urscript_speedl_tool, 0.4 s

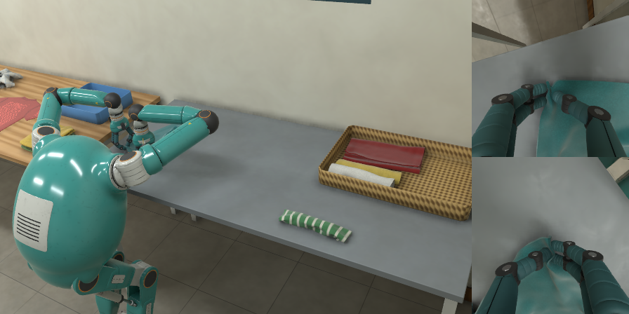R -479 1111 1652, 0 100 0, -97 0 -26, 0, tips 0 -7 142, 12 8 145, -12 7 144. L -622 1137 1834, 1 100 1, 75 -1 66, 8, tips 0 12 142, 12 -13 144, -12 -13 144. Base. Camera 1153, -5 56 82, 100 10 0

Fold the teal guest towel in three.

speedl(in_tool([0.000, 0.000, 0.000, 0.00, 0.00, 0.00]), a=5) # right
rq_move(255) # right
set_thumb([0.000, 0.000, 0.000]) # right
set_index([0.000, 0.000, 0.000]) # right
set_middle([0.000, 0.000, 0.000]) # right
speedl(in_tool([0.000, 0.001, 0.002, 0.00, 0.00, 0.00]), a=5) # left
rq_move(239) # left
set_thumb([0.000, -0.001, 0.001]) # left
set_index([0.000, 0.004, 0.002]) # left
set_middle([0.000, 0.003, 0.001]) # left
set_base([0.000, 0.000, 0.000])
